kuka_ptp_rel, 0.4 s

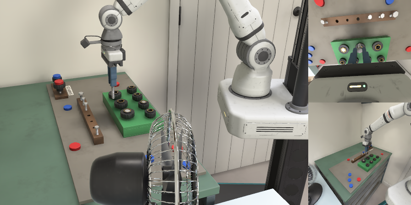R joints -14 27 100 0 52 -8, 579 127 159, 1 1 -100, 37 -93 0, 16. Torso joints 463. Camera 423 1285 658, 1 -89 -45, -100 -1 1

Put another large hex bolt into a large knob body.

PTP_REL {A1 0.41, A2 -2.11, A3 5.01, A4 0.02, A5 -2.90, A6 -0.44}
GRIP(6.9)
